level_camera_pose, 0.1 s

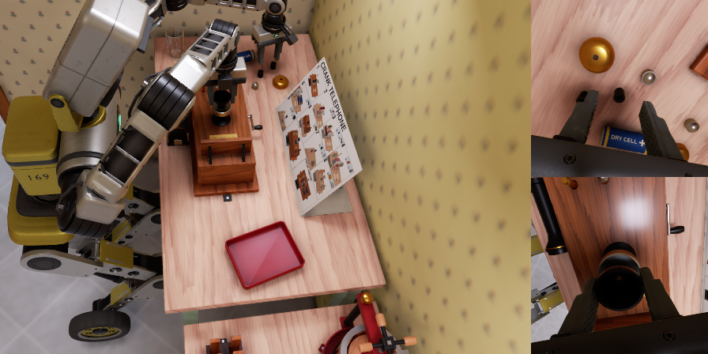R -23 909 853, 0 100 0, 98 0 21, 45. L 112 1002 1128, 0 100 0, -89 0 -45, 47. Base. Camera 1844, 8 83 56, 99 -10 0
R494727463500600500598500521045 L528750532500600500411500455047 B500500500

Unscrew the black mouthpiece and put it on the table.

R494727463500600500576500565035
